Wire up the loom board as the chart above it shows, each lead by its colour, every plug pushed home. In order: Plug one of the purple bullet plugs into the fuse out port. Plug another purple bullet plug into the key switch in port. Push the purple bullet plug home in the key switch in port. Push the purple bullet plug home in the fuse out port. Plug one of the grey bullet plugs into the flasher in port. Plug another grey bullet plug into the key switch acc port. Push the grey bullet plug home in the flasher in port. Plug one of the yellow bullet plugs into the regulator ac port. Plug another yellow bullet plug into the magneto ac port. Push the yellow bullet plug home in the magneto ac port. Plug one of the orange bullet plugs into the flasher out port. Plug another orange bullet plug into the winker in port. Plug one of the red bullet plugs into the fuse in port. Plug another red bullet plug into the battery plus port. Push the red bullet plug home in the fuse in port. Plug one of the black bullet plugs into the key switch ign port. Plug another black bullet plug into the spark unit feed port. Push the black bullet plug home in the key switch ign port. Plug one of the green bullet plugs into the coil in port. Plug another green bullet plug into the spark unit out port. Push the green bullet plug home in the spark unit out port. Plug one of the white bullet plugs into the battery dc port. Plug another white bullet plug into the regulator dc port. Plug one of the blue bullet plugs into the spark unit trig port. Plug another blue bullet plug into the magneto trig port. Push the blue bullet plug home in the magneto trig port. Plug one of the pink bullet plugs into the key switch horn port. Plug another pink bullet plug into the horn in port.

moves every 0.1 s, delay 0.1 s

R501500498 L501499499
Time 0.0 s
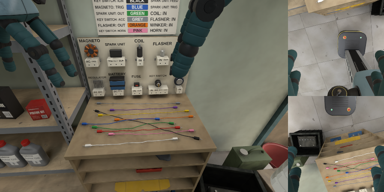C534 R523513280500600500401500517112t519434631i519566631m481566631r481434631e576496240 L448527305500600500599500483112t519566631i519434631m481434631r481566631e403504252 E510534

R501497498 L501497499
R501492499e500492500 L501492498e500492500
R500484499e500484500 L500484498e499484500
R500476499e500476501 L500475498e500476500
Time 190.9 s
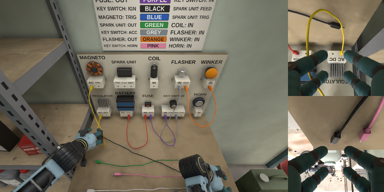C541 R576658295569572500501500600023t519480631i519520631m481519631r481480631e546624220 L439643342500562579400500500023t519519631i519480631m481480631r481520631e395610236 E500541

R501501499500500499500
R503505500500500495500
R506509500500499491500
R507513500500499489500
R507516500500499490500
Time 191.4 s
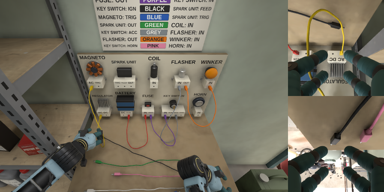C541 R577660295573568499501500600023t519480631i519520631m481519631r481480631e547624220 L439643342500562579400500500023t519519631i519480631m481480631r481520631e395610236 E500541

R504515499
R502511499
hold
hold
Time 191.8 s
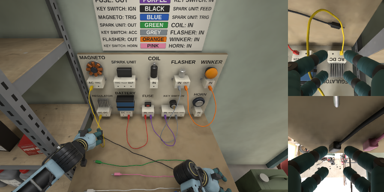C541 R578665295579561500500500600023t519480631i519520631m481519631r481480631e548624220 L439643342500562579400500500023t519519631i519480631m481480631r481520631e395610235 E500541

hold
R499501499t500506500i500495500m500496500r500504500
hold
R499501500t500506499i500495500m500496500r500504500
Rt500506499i500495500m500496500r500504500
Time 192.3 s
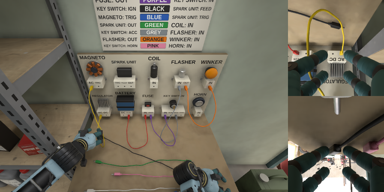C541 R578665296579561500500500600017t518484632i519517631m481517631r481482631e548624221 L439643342500562579400500500023t519519631i519480631m481480631r481520631e395610236 E500541

Rt500506500i500495500m500496500r500504500
Ri500495500m500496500r500504500
R500501498t500499500i500500499m500496500r500504500
Ri500500499m500496500r500504500
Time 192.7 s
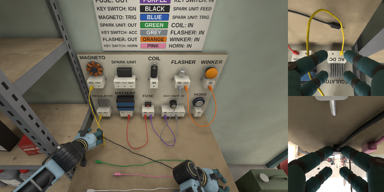C541 R578665296579561500500500600010t518489632i519515632m481513631r481487631e548624221 L439643342500562579400500500023t519519631i519480631m481480631r481520631e396610236 E500541

Rm500496500r500504500
Rm500496500r500504500
Rm500496500r500504500
R501498499m500496500r500504500
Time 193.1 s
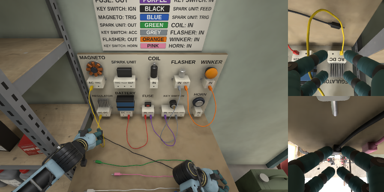C541 R578665296579561500500500600012t518487631i519515631m481508631r481491631e548624221 L439643342500562579400500500023t519519631i519480631m481480631r481520631e395610236 E500541

R502490500500497500500t500508497i500489496m500490495r500510495
R504480501500492500500t500522489i500468482m500470480r500530480
R509477505500482500500t500527483i500461473m500463470r500537470
R515480508500472500500t500521488i500469481m500471479r500530479
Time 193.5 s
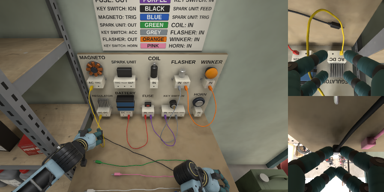C541 R578662296579562503496500600007t518490630i519513630m481505630r481494630e549624219 L439643342500562579400500500023t519519631i519480631m481480631r481520631e395610235 E500541

R518485510500466500500t500520489i500470482r500529480
R519488511500463500500t500517491i500472484m500474482r500526482
R518490512500462500500t500521488i500467479m500469477r500531477
R518491512501462499500t500524486i500463474m500465472r500535472
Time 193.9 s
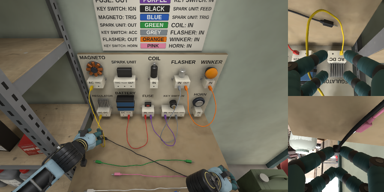C541 R583656300572562531460500592006t518491630i519513630m481504630r481495630e562621209 L439643342500562579400500500023t519519631i519480631m481480631r481520631e395610236 E500541

R518491512501462500500t500527482i500459469m500462466r500538466
R518490511501462500500t501530479i500456463m500459460r500541460
R518490511500462500500t501533476i500454457m500457454r500543455
R517490511500463500500
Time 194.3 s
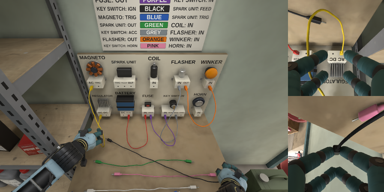C541 R589653305551562560423500564005t518491629i519512630m481504630r481495630e583612199 L438643342500562579400500500023t519519631i519480631m481480631r481520631e395610236 E500541

R514491510500469500500
R510493507500477500500
R505496504500487500500t499530479i500455461m500459459r500542459
Rt499526484i500460470m500463468r500537468
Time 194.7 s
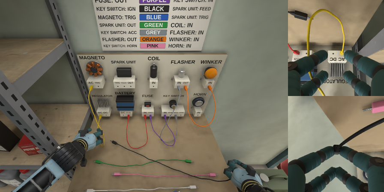C541 R593651309524562575405500530005t519491629i519512630m481504630r481495630e603596198 L438643342500562579400500500023t519519631i519480631m481480631r481520631e395610236 E500541

Rt500521488i500466477m500468475r500532476
Rt500516493i500473485m500475484r500525484
Rt500515493i500474486m500476485r500524485
hold
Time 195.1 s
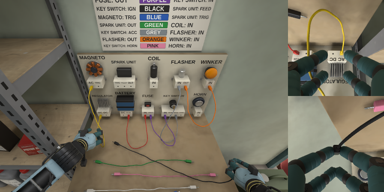C541 R594650310520562576403500525005t518491630i519512630m481504630r481495630e605593199 L438643342500562579400500500023t519519631i519480631m481480631r481520631e395610236 E500541

hold
hold
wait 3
Le492493506
Le487488509
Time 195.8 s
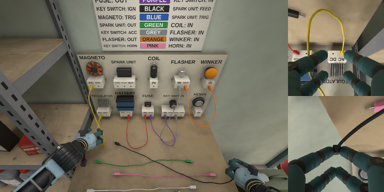C541 R594650310520562576403500526006t518490630i519512630m481505630r481495630e605593199 L438643342500562579400500500023t519519631i519480631m481480631r481520631e395610236 E500541

R500499499501500500500 L500500488
R499499499502500500500 L500500472500499500500
L508503461500491500500
R499500497503500499500 L520506460500480500500
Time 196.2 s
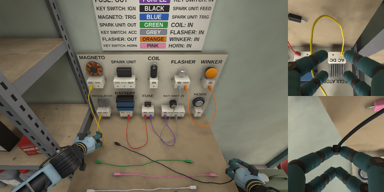C541 R594650310520561577403500526006t518490630i519512630m481505630r481495630e605593198 L439643336499562579400500499023t519519631i519480631m481480631r481520631e391606235 E500541

R500500497504500499500 L530509470500469500500
R501500498504500499500 L537510483500463500500
R501500499503500499500 L540510494500460500500
L542510499500460500500
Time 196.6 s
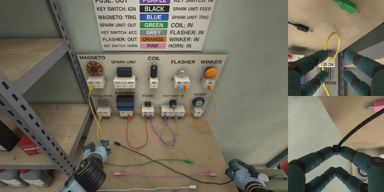C541 R594650310521558579403500526006t518490630i519512630m481505630r481495630e602595197 L448646327472562573407500464023t519519631i519480631m481480631r481520631e407618231 E500541

R499500500502500500500 L542509506500460500500
L541509514500461500500
L533511533499468499500e574487557
L521513553497477496500e548475570
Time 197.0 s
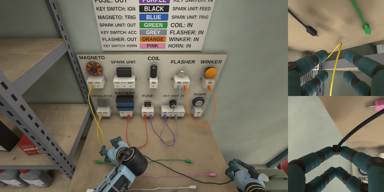C541 R593650310521556580403500526006t518490630i519512630m481505630r481495630e600595195 L461650330440562552435500424023t519519631i519480631m481480631r481520631e440625242 E500541

L507518550495485492500e524473562
L499521532494488489500e511480541
L496518512495492490500
hold
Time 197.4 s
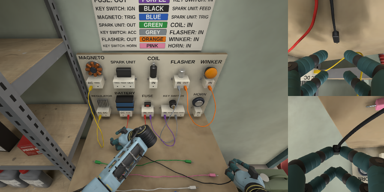C541 R593650309521556580403500526006t518490630i519512630m481505630r481495630e600595194 L464657344436569535452500412023t519519631i519480631m481480631r481520631e453617262 E500541

R500499498
hold
L499501499
hold
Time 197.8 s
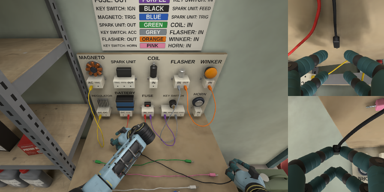C541 R593650310521556580403500526006t518490630i519512630m481505630r481495630e600595195 L464658345438571533453500412023t519519631i519480631m481480631r481520631e453616264 E500541

hold
L498500499500500499500
R498498499 L498500498
hold
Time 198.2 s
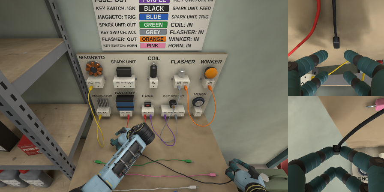C541 R593650310521556580403500526006t518490630i519512630m481505630r481495630e600595195 L464658345439572533453500412023t519519631i519480631m481480631r481520631e453616264 E500541

hold
hold
L496504501502498505500
L494509503504496509500e503493511
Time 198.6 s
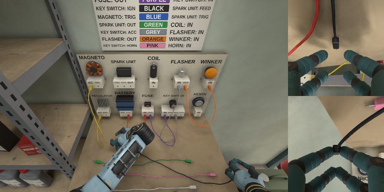C541 R593650310521556580403500526006t518490630i519512630m481505630r481495630e600595195 L464659344439572533453500411023t519519631i519480631m481480631r481520631e453616264 E500541

L493513503505495510500e504490514
L494514503505496508500e505490513
L496513501503498505500e505493508
L497510500
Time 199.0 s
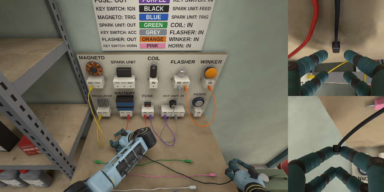C541 R593650310521556580403500526006t518490630i519512630m481505630r481495630e600596195 L461663346429562533458500409023t519519631i519480631m481480631r481520631e454614268 E500541

R499499498 L498505499
L499502499
hold
hold
hold
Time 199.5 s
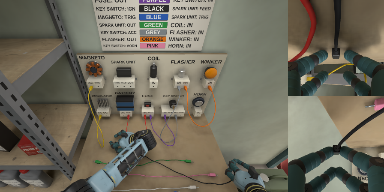C541 R593650309521556580403500526006t518490630i519512630m481505630r481495630e600595195 L461665346428561533458500409023t519519631i519480631m481480631r481520631e455613269 E500541

hold
R489500501500498500500 L500500499t500496500i500504500m500505500r500495500
R477500502500497500500e500506506
R463501504500495499500 L501500499t500495500r500495500
R453501505500494500500 Lt500495500i500504500m500505500r500495500
R447502506500493500500 Lt500495500m500504500r500495500
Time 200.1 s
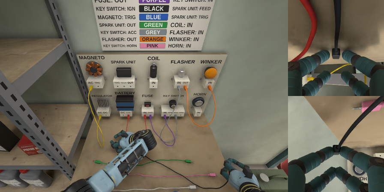C541 R587650310519556581403500523006t518490630i519512630m481505630r481495630e599597196 L461665346428562533458500409016t519516631i519483631m481484631r481516631e455613269 E500541

R445502507500492500500t501518491i500472483m500474482r500526482 Lt500495500i500504500m500504500r500495500
R445502507500492500500t501521489i500467479m500469477r500531478 Lt500495500i500504500m500505500r500495500
R445502507500492500500t500525485i500463473m500465471r500535472 Lt501500500i500499500r500495500
R445502506500492501500t500528482i500459468m500462466r500538466 Lt500500499m500505500r500495500
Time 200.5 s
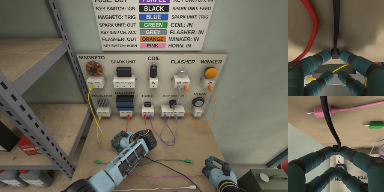C541 R568651313513556582401501515006t519490630i519512630m481505630r481495630e594605200 L462665346428562533458500409009t518511632i519486631m481489631r481510631e456613269 E500541

R445502507500492501500t500530479i500457462m500459460r500541460 Lm500505500r500495500
R446501510500492500500t500533476i500454457m500457454r500543455 Lm500505500r500495500
R449501517500493500500 L499497499m500505500r500494500
R459501528500494500500t500532477 L500485499500503500500m500506499r500494499
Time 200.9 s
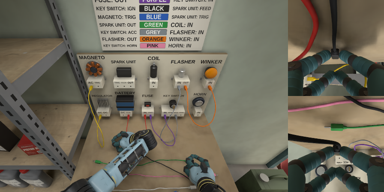C541 R549652316505556583400500506005t519491629i519512630m481504630r481495630e586613206 L462665346428562533458500409011t518512631i519485631m481493632r481506632e456613269 E500541

R469501539500495501500 L503470498500508500500r500496499
R482500547 L508461496500518500500t500486494i500522490m500524486r500476485
R491499551 L514460495500529500500t500473484i500539474m500540467r500459466
R498499553500499500500 L516465496500536501500t500466474i500547457m500547448r500452446
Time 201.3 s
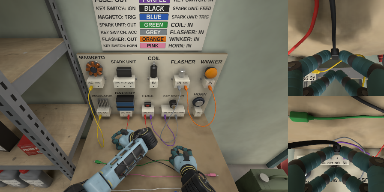C541 R537653328500556583400500500005t519491629i519512630m481504630r481495630e579621219 L463657345432562539450500413008t518510630i519486630m481494632r481505633e451616265 E500541

R500499554 L516471499500539501500t500467475i500546458r500453447
R501499555 L515478504501540501500t500469477m500546450
R501500555 L514484510501541500500i500546457
R501503554 L512488515501541500500
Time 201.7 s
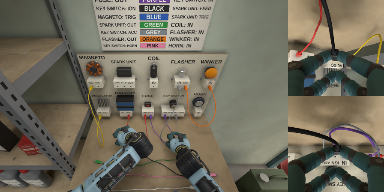C541 R536653347500556583400500500005t519491629i519512630m481504630r481495630e575623236 L470646346456562565417500444004t518508629i519487630m481495631r481504632e438620259 E500541

R501506552 L510491518500539500500
R502507543 L508493516500533500500
R502507531 L506495512501525500500
R502504517t500533476i500454458 L503497507501515500500
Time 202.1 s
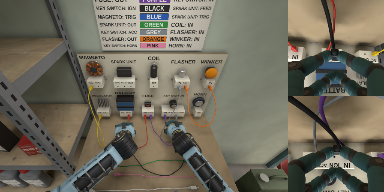C541 R536654365500556583400501499005t519491629i519512630m481504630r481495630e571622251 L474643352489562578401500486004t518508629i519487630m481495631r481504632e424618258 E500541

hold
Rt500531478i500456462m500459459r500542459
Rt500527483i500461470m500463467r500537468 L500499499
Rt500522487i500467478m500468476r500532476
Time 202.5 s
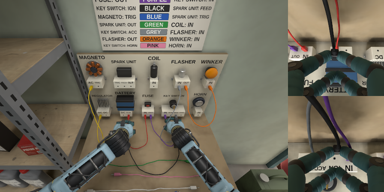C541 R536656370500556583400500499005t519491629i519512630m481504630r481495630e570621255 L475643354500561579400500500004t518508629i519487630m481495631r481504632e419617259 E500541

Rt500517492i500474486m500475484r500525484
Rt500516492i500475487m500476485r500524485
R501500499 L501500499
R502500499
hold
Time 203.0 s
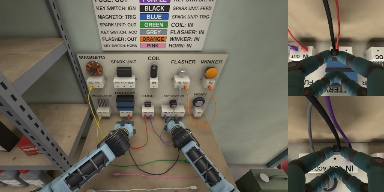C541 R536656370500556583400500499006t518491630i519512630m481505630r481495630e570621255 L476643354500561579400500500004t518508629i519487630m481495631r481504632e419617259 E500541

L500499500
hold
hold
hold
R501497505508496499500
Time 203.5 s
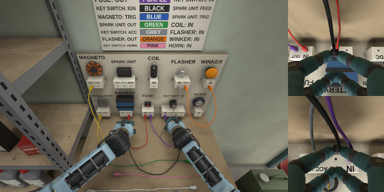C541 R537656370500556583400500500006t518491630i519512630m481505630r481495630e570621255 L476643354500561579400500500004t518508629i519487630m481495631r481504632e420617259 E500541

R502495511514492499500
R502495513513493499500
R501497513t500520489i500470481m500471479r500529480
R499498511503499500500i500470482m500472480r500528480
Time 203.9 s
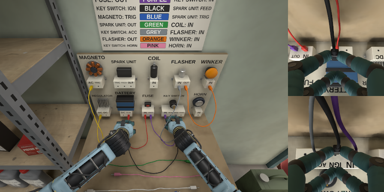C541 R537655373495546589400502493006t518491630i519512630m481505630r481495630e571620255 L476643354500561579400500500004t518508629i519487630m481495631r481504632e420617259 E500541

R499499509t500516492i500475486m500476484r500524485
R499499507 Lt501470479i500546456
R500498506501500500500
R500497505504501500500
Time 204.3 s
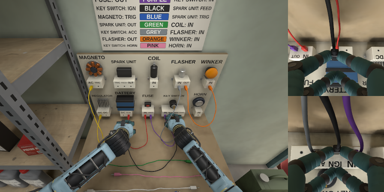C541 R537654377494544590400502493006t518490630i519512630m481505630r481495630e570620257 L476643354500561579400500500004t518508629i519487630m481495631r481504632e420617259 E500541

R500496505507502501500
R500497503
R500498502504501500500t500518490i500472484m500474482r500526482
Rt500522488i500467480m500469477r500531478
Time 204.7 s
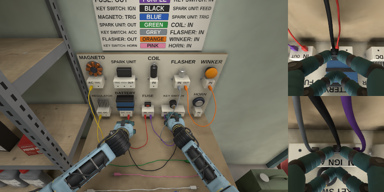C541 R537654379495539592400501494006t519491630i519512630m481505630r481495630e567620258 L476642354500561579400500500004t519508629i519487630m481495631r481504632e420617260 E500541

Rt500525485i500463474m500465471r500535472
Rt500528482i500459469m500462466r500538467
R501498502502500500500t500532477i500455460m500458457r500542458
R501497504506502501500t500533475i500454457m500457454r500543454
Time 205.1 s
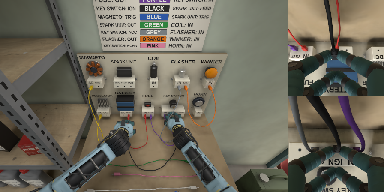C541 R537654379495538592400502494005t519491629i519512630m481504630r481495630e566621257 L476643354500561579400500500004t519508629i519487630m481495631r481504632e420617260 E500541

R502497505510504502500r500543455
R502497507511505502500t499532476
R501499506508504501500
R501499507
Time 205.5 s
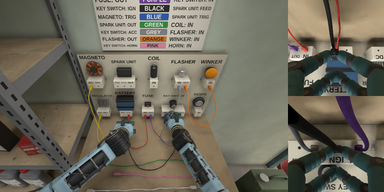C541 R537653380498530595400500497004t519492628i519513630m481504630r481495630e559622256 L476643354500561579400500500004t519508629i519487630m481495631r481504632e420617260 E500541

R500499509
R501498511502501500500
R501499510
L500501501
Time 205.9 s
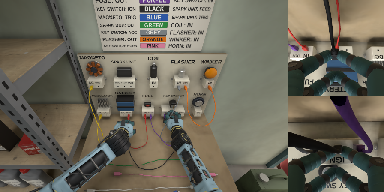C541 R537653383499527596400500499004t518492628i519513630m481504630r481495630e555622257 L476642355500561579400500500004t519508629i519487630m481495631r481504632e420617261 E500541

R500499510
hold
R501499510
hold
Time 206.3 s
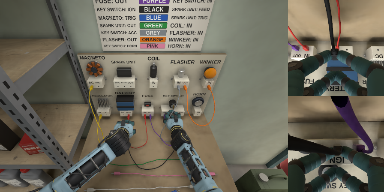C541 R537653383498527596400500498004t518492628i519512630m481504630r481495630e554621259 L476642355500561579400500500004t519508629i519487630m481495631r481504632e420617262 E500541

hold
Li500546455
hold
hold
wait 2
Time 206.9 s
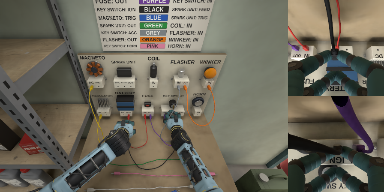C541 R537653384498527596400500498004t518492628i519512630m481504630r481495630e555621259 L476642355500561579400500500004t519508629i519488630m481495631r481504632e419617262 E500541

hold
hold
hold
hold
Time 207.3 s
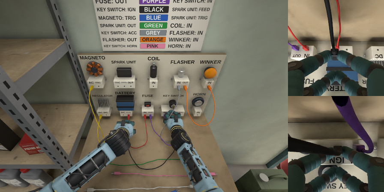C541 R537653384498527596400500498004t518492628i519512630m481504630r481495630e555621259 L476642355500561579400500500004t519508629i519488630m481495631r481504632e419617262 E500541

hold
hold
hold
hold
Lt499470480i501546454
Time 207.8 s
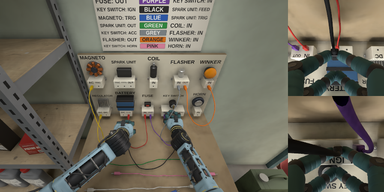C541 R537653384498527596400500498004t518492628i519512630m481504630r481495630e555621259 L476642355500561579400500500004t519508629i519488630m481495631r481504632e419617262 E500541

hold
hold
hold
hold
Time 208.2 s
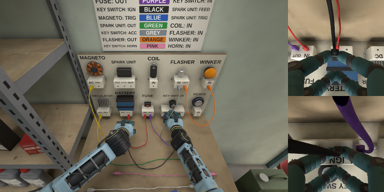C541 R537653384498527596400500498004t518492628i519512630m481504630r481495630e555621259 L476642355500561579400500500004t518508629i519488630m481495631r481504632e419617262 E500541

hold
hold
hold
hold
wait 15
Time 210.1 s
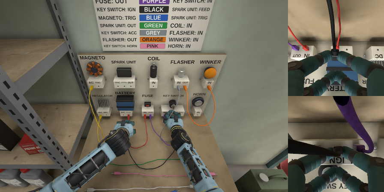C541 R537653384498527596400500498004t518492628i519512630m481504630r481495630e555621259 L476642355500561579400500500004t518508629i519488630m481495631r481504632e419617262 E500541

hold
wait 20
R499498507t501524485i500461471m500464469r500536469
R499499505t500509496i500485493m500485492r500515492
R498499503t500499500i500501500m500501500r500499500
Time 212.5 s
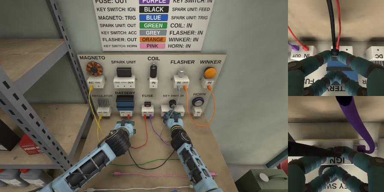C541 R537653383499527596400500498004t518493628i519513630m481504630r481495630e555621259 L476642355500561579400500500004t518508629i519488630m481495631r481504632e419617261 E500541

R498499501t500497500i500503500m500503500r500497500
R498500500t500497500i500504500m500503500r500497500 Lt501470480i500546453
R498499499
R499500496i500505501
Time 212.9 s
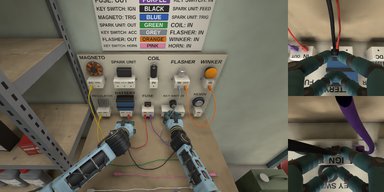C541 R537653382499527596400500499008t518488628i519512629m481508630r481492630e554622256 L476643355500561579400500500004t518509629i519488630m481495631r481504632e420617260 E500541

R499501491i500506502
R499502481i500507502
R498501474i500507501
R499499478
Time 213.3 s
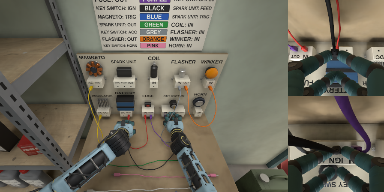C541 R537654377500526597400500500012t518488628i519516630m481508630r481491630e554623252 L476643354500561579400500500004t519509629i519488630m481495631r481504632e420617259 E500541

R500498487i500501500
Rt500499501m500507500r500494500
Rt501497502i500497500
Rm500507501r500494501
